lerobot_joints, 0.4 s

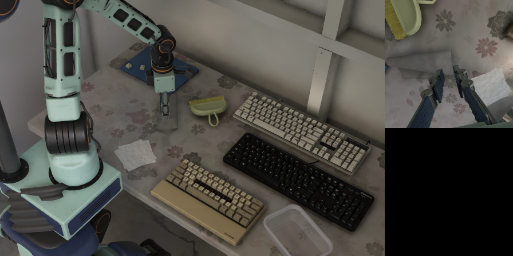R joints -44 24 -52 126 28 42 16, 400 -12 78, -1 -1 -100, -69 -73 1, 23. Torso joints 252. Base. Camera -599 -873 1332, 56 42 -71, 60 -80 0
{"j1.pos": -43.8, "j2.pos": 23.9, "j3.pos": -52.2, "j4.pos": 126.4, "j5.pos": 27.9, "j6.pos": 42.3, "j7.pos": 15.9, "grip.pos": 17, "t1.pos": 252.3, "forward.pos": 0.0, "left.pos": 0.0, "turn_left.pos": 0.0}

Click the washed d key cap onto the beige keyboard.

{"j1.pos": -52.9, "j2.pos": 34.0, "j3.pos": -51.6, "j4.pos": 113.5, "j5.pos": 35.1, "j6.pos": 49.6, "j7.pos": 46.3, "grip.pos": 17, "t1.pos": 252.1, "forward.pos": -0.1, "left.pos": -0.2, "turn_left.pos": 0.0}
